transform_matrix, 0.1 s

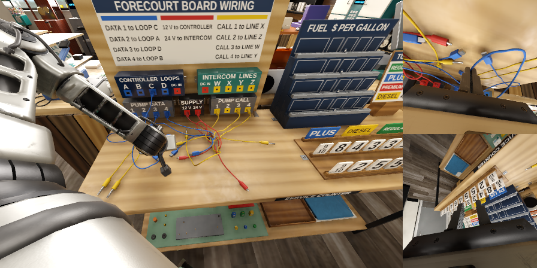R 445 -330 241, 64 0 -77, 0 100 0, 27. L 354 367 50, 46 41 -79, -67 74 0, 2. Base. Head 32 43. Camera 111 44 471, 62 38 -68, 52 -85 0
right matrix: -0.768 0.002 0.641 0.445 0.001 1.000 -0.002 -0.330 -0.641 0.000 -0.768 0.241; gripper: 0.027
left matrix: -0.584 -0.671 0.456 0.354 -0.529 0.741 0.414 0.367 -0.616 0.000 -0.788 0.050; gripper: 0.002
base: 0.000 0.000 0.000
head: 0.551 0.750

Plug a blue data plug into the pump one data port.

right matrix: -0.768 0.002 0.641 0.445 0.001 1.000 -0.001 -0.330 -0.641 0.000 -0.768 0.241
left matrix: -0.584 -0.672 0.456 0.345 -0.529 0.741 0.414 0.359 -0.616 0.001 -0.788 0.040; gripper: 0.000
head: 0.549 0.750
